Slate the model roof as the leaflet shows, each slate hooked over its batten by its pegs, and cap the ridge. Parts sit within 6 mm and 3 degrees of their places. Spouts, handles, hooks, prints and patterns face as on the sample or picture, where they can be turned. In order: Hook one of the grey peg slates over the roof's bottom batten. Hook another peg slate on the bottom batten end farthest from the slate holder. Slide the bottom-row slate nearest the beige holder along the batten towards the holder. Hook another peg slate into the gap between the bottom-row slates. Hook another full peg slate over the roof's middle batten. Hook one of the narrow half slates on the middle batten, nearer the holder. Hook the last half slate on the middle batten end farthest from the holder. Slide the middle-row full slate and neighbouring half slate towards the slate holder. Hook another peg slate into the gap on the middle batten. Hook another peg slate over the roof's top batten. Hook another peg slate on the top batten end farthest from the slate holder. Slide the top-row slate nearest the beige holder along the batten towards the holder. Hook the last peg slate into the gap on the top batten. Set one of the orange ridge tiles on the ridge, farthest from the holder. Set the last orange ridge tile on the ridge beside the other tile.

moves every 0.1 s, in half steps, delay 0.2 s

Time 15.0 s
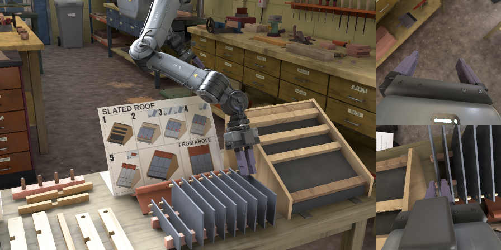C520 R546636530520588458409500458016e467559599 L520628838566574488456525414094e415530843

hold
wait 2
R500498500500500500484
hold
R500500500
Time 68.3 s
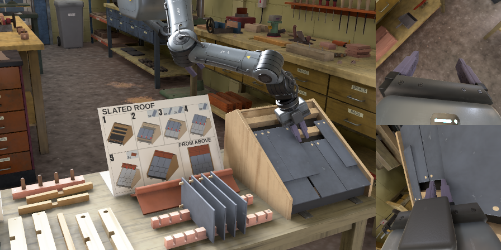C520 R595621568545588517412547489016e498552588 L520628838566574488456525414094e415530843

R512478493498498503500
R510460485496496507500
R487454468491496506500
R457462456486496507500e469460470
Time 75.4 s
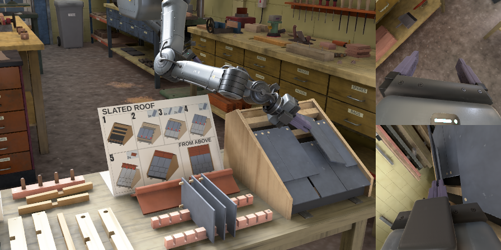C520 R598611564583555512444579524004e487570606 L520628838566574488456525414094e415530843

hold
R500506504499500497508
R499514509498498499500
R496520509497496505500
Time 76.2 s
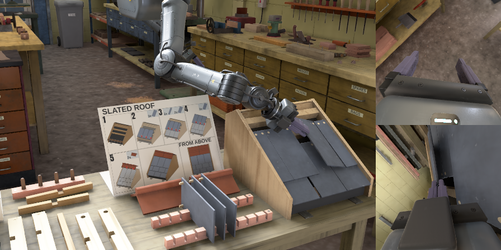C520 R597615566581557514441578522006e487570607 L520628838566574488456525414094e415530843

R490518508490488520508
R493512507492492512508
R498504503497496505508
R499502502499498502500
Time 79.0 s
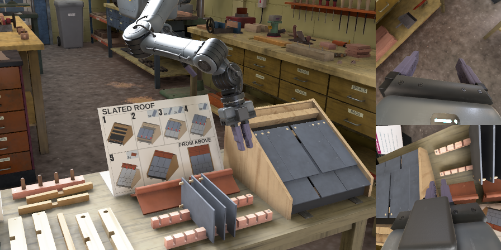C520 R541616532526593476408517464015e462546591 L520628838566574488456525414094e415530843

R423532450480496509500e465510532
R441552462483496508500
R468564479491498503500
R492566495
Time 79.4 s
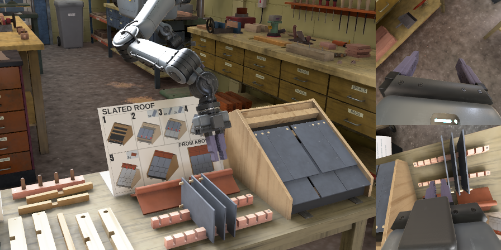C520 R522621520521590461409503459015e453551599 L520629838566574488456525414094e415530843

R503554499498500499500
R504538500
R502520501
hold
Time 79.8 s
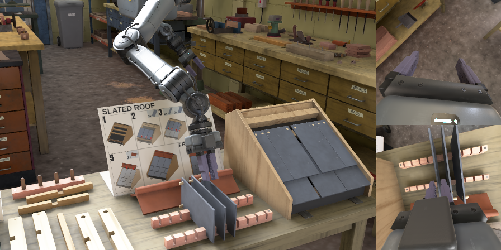C520 R518634517520588458409500458015e454554601 L520628838566574488456525414094e415530843

hold
hold
R500500500500500500484
hold
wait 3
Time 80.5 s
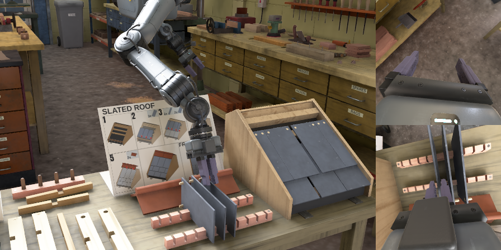C520 R518637517520588457409500458015e455555602 L520629838566574488456525414094e415530843

hold
hold
hold
R500486500
R500462500
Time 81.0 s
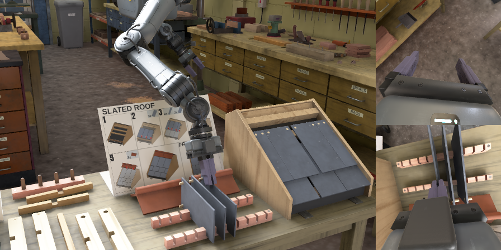C520 R518637517520588457409500458004e455555602 L520629838566574488456525414094e415530843

R499434497
R499410497
R501396498e491492499
R501390498e499498497
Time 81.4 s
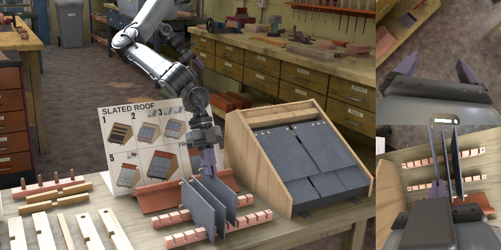C520 R518626517520588458409500458004e453552601 L520628838566574488456525414094e415530843

R505392503501502498500e507492490
R515392510503502495500
R533408523510502488500
R551438540520504480500e506468468
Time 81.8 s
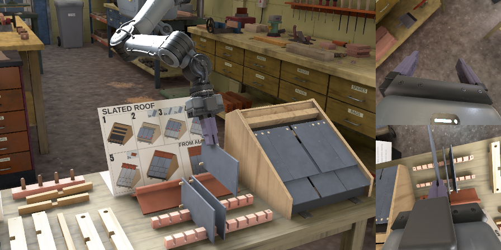C520 R518603518520589459409501459004e452550600 L520628838566574488456525414094e415530843

R562466552525506476500e498458470
R564484556527508477500e498470482
R566492557526508474500e504488491
R566494557527506472500e503498495
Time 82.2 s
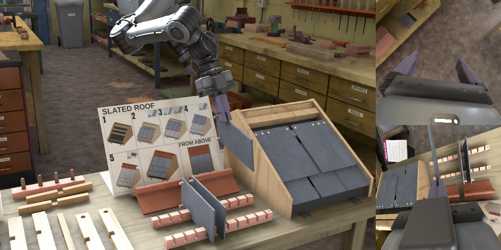C520 R529591527532590471409521464004e453543593 L520628838566574488456525414094e415530843

R567494555526506474500e509510501
R567494555526506474500e509510501
R567492555527506472500e507512504
R562492555526506474500e512526510
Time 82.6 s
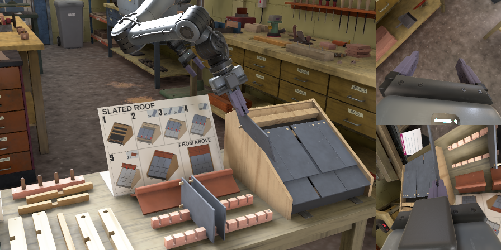C520 R544590539548587487414544475004e454542592 L520628838566574488456525414094e415530843

R562494555526508474500e518538516
R561496553526508474500
R551502550526508474500
R537514545527508477500
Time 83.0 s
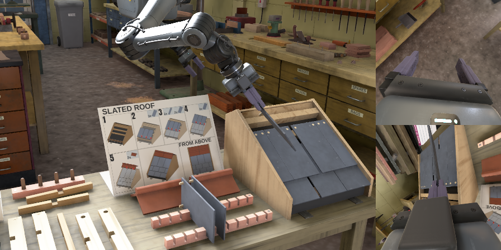C520 R558589551564577501423563491004e457548594 L520629838566574488456525414094e415530843

R521530542527510477500
R508542539527514477500
R500544533525514480500
R495538526520510484500
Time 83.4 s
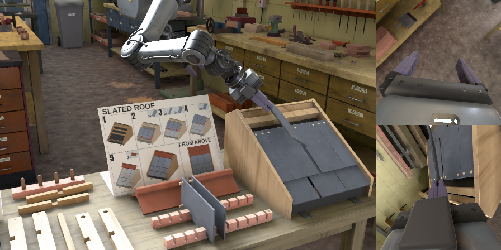C520 R565594561577563511436576511004e460558602 L520629838566574488456525414094e415530843

R497524515514506490500
R498510506
hold
hold
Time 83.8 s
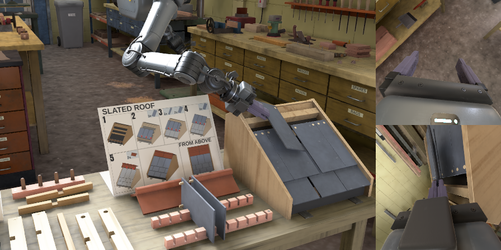C520 R564601566583554513445579525004e459566613 L520628838566574488456525414094e415530843

R500498500499500497500
R500500500499500497508
R500508504
R500514507
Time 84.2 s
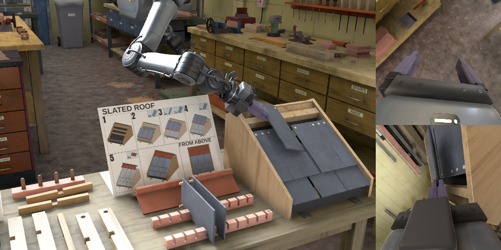C520 R564601566583553513445580525004e459567613 L520629838566574488456525414094e415530843

R496518509499500502500
R495518508498498503500
R490520508496494507500
R488524511494492513508
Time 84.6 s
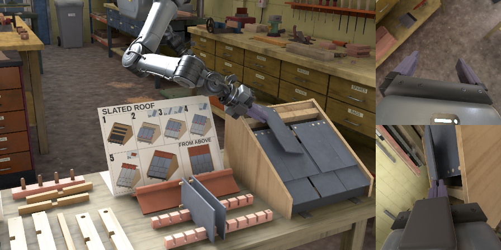C520 R564604568583554513444579525005e459567615 L520628838566574488456525414094e415530843

R488524511494490513508
R492520509493492510508
R494512506495494508508
R498504503497496505508
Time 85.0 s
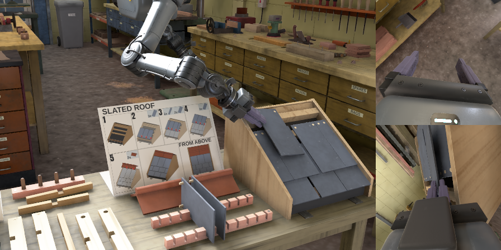C520 R562609570579560515438576520009e458566613 L520629838566574488456525414094e415530843

hold
R500500500498500499508
hold
hold
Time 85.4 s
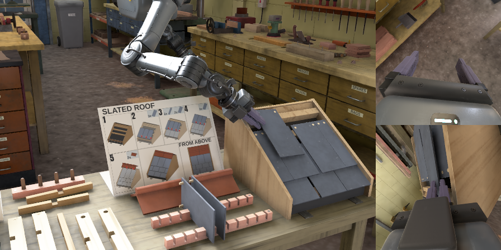C520 R561610570577562516436574518010e458565612 L520629838566574488456525414094e415530843

R500500500499498502510
R500500500499498502505
R498502503499498502500
R496502502495494511500
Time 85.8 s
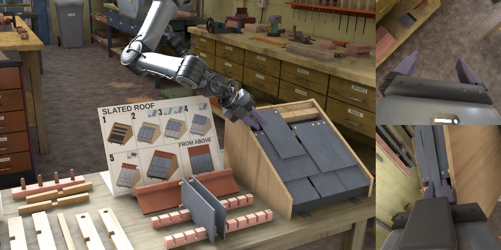C520 R561610570576563515436574517020e458565612 L520629838566574488456525414094e415530843

R494502498490486522500
R492500495487482527500e505454441
R492496495486482529500e506442432
R498482492487482527500e517442433
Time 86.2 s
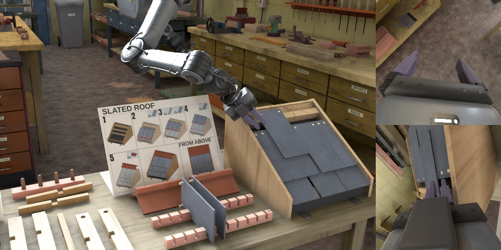C520 R561610570568571517427568509015e459563608 L520628838566574488456525414094e415530843

R501466484488484526500
R489458469487490520500
R471464453484494514500
R447492438478494512500
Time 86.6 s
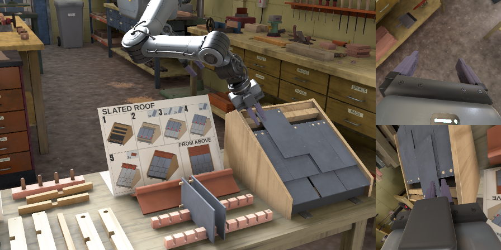C520 R560605567550585516415552493015e462550593 L520628838566574488456525414094e415530843

R432520428472494513500
R426530423470494514500
R424532422470492514500e472492510
R425532421470492514500e472496513
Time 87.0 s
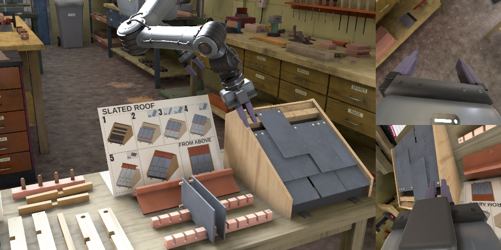C520 R548605552541591503411541481015e459543589 L520629838566574488456525414094e415530843

R425530421469494515500e476506518
R427528422469494515500e483528530
R427528425469494515500e489544538
R426530423469494515500e490546541
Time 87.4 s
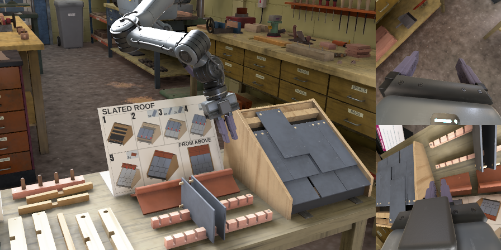C520 R531611535531594483409524468015e453542592 L520628838566574488456525414094e415530843

R427532425470494514500e491540540
R439546437474494511500e494534534
R457562453480496509500e498524525
R477570476488498504500
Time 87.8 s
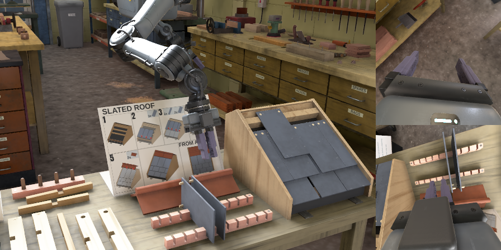C520 R515618518522590464409506459015e451550600 L520628838566574488456525414094e415530843

R495566492494500501500
R503554499
R502538501
R502518501
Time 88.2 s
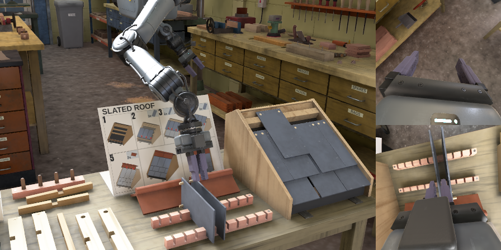C520 R510633514520588458409500458015e453555603 L520629838566574488456525414094e415530843

R502506501
hold
hold
R500500500500500500484
hold
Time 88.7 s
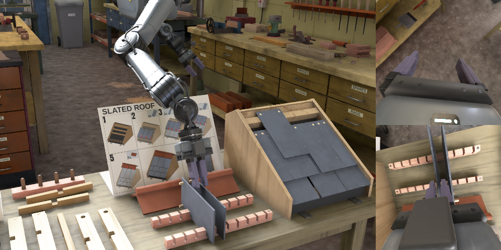C520 R510637514520588457409500458015e454556604 L520629838566574488456525414094e415530843

hold
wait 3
R500496500
R500474500
R501448498
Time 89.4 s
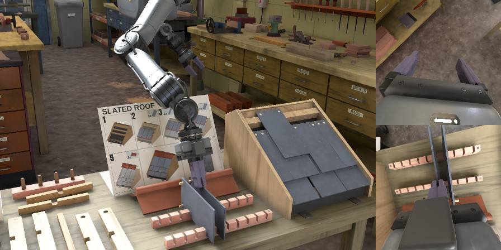C520 R510637514520588457409500458004e454556604 L520628838566574488456525414094e415530843

R502424497
R501406498
R501394498494500498500
R502392497491500496500e485498509
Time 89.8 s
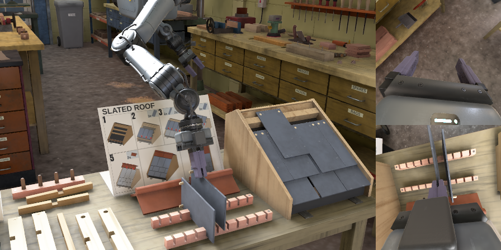C520 R511627514520588458409500458004e452554603 L520628838566574488456525414094e415530843

R508392503490500493500e492504512
R521398509492502490500
R546420525502502489500
R572446544513504487500e522488469
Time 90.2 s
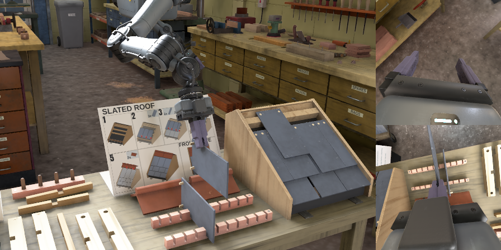C520 R511603514522586453409500458004e448552604 L520628838566574488456525414094e415530843

R590470556519504486500e530486465
R594488561523504486500e526474460
R596496562524504485500e524468459
R594496561524504485500e529466459
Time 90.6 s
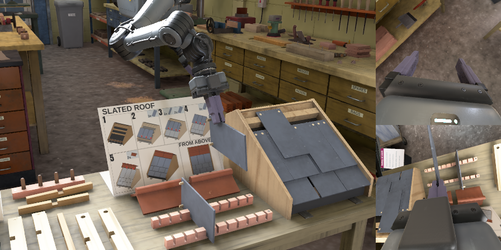C520 R525591523528587459409511461004e452549598 L520629838566574488456525414094e415530843

R595496564526504486500e537476465
R595494564525504487500e539476466
R593494562525504487500e545488472
R591494561525504487500e549500479
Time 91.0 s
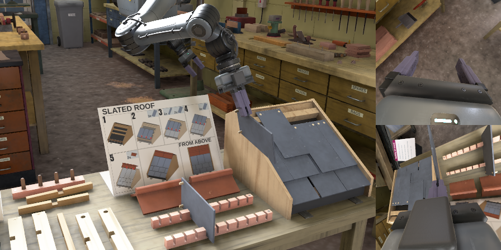C520 R546590536536590475409528468004e459542589 L520628838566574488456525414094e415530843

R594494561524504485500e546492480
R594492561524504485500e547494483
R591492561525504487500e553506489
R593492562525506487500e558516495
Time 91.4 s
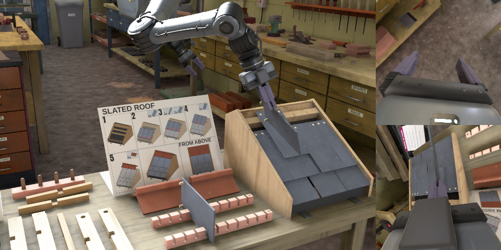C520 R566589550545589491412542478004e470540584 L520628838566574488456525414094e415530843

R594492561524506485500e558518499
R591492561524504485500
R585496560524506485500
R576504556524508482500
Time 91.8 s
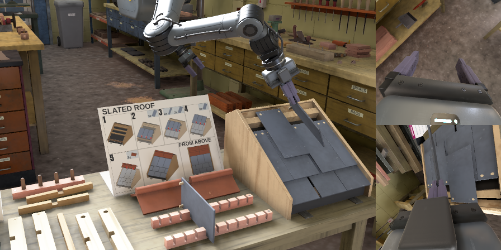C520 R587588564553585506416553491004e482542582 L520628838566574488456525414094e415530843

R550518549521512475500
R522534540518514471500e470582561
R500544533516516472500
R492546528514518471500
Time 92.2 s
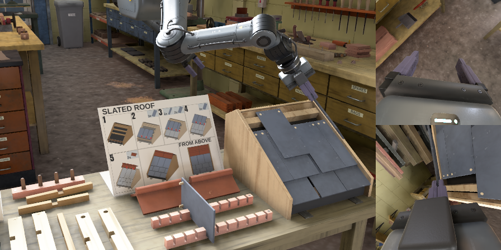C520 R603589576565574516424565506004e489550586 L520628838566574488456525414094e415530843

R491540521512516474500
R492532516509512479500
R496516507
R499504502500502496500
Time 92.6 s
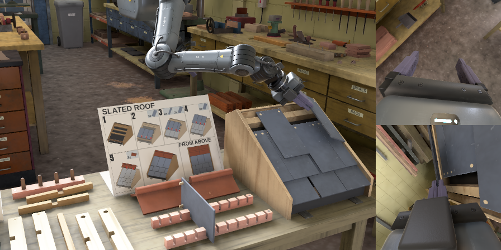C520 R603599583580558514441577522004e479566603 L520628838566574488456525414094e415530843

hold
hold
R498508506500500500508
R498520511499498502500
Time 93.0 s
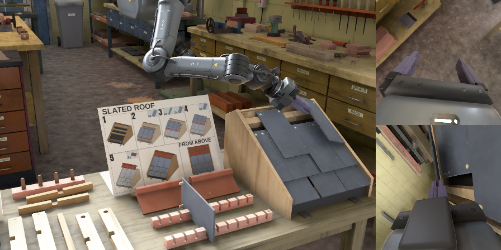C520 R602601584584553513445580525004e477569607 L520629838566574488456525414094e415530843

R492526512495492511500
R486528510490486520500
R482534512487482527500
R485530512488484526508
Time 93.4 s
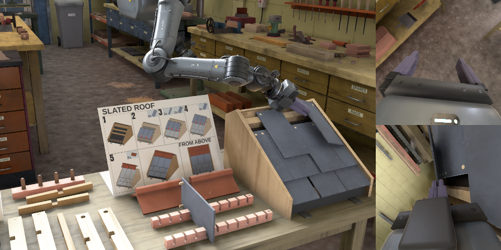C520 R602604585582556514443579523005e477569607 L520628838566574488456525414094e415530843

R489520510491488518508
R496508507496494507508
R499502502
hold
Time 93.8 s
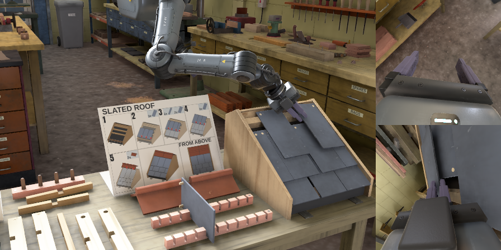C520 R599610587571569517429570512011e480565601 L520629838566574488456525414094e415530843

R503498499499500502510
R502500501499500502505
R499500502499498502500
R496500500495492511500
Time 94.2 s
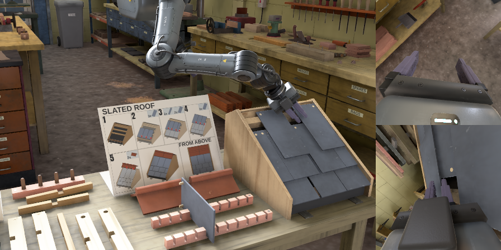C520 R599610587570570517428569511021e481564600 L520629838566574488456525414094e415530843

R489500495490486522500
R475498484487484527500
R457502475487484527500
R448504474491488521500
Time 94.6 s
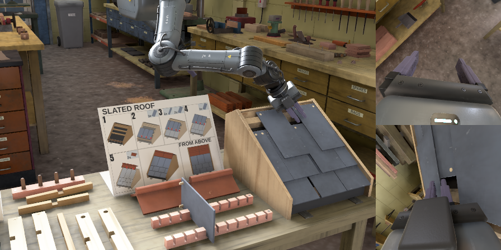C520 R598610587562576518422563503016e484561595 L520628838566574488456525414094e415530843

R449502476495492511500
R449502479497494508500
R451502480498496506500
R457502482498498506500
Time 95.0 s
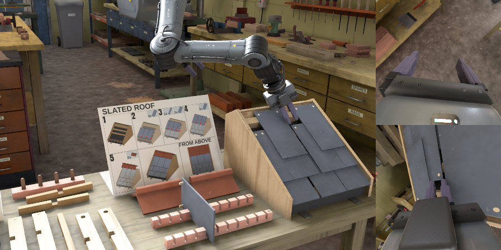C520 R588610582548586517414550492015e484554589 L520629838566574488456525414094e415530843

R465500484498498503500
R480500490499498502500
hold
hold
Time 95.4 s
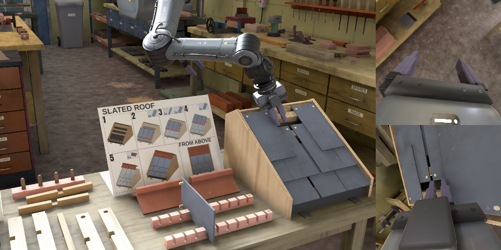C520 R578610577545588517412547489016e478552589 L520629838566574488456525414094e415530843

hold
R504498500e501486491
R510494499499500502500e506476483
R513472491498498503500e516462472
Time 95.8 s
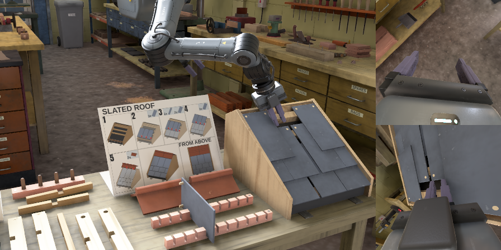C520 R578610577544588517412547489015e478551589 L520628838566574488456525414094e415530843

R509454482497496505500e520458470
R483458460491496506500
R452476445486496507500
R429500437483496508500
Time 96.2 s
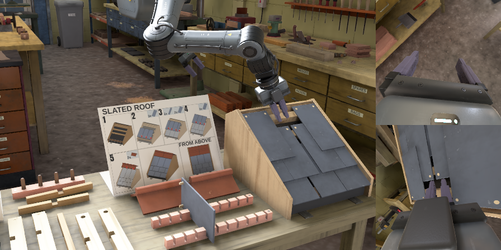C520 R580605575542589516411544487016e480544583 L520628838566574488456525414094e415530843

R419516434481496507500
R416522431478496508500
R416522431478496508500e450498515
R419522431478496508500
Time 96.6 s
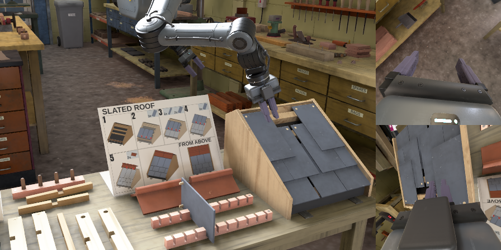C520 R566603562537593506410537479016e472540583 L520629838566574488456525414094e415530843

R417522432478496508500
R417522430477496509500e455502521
R417522430477496509500e463524531
R417520432478496508500e468534539
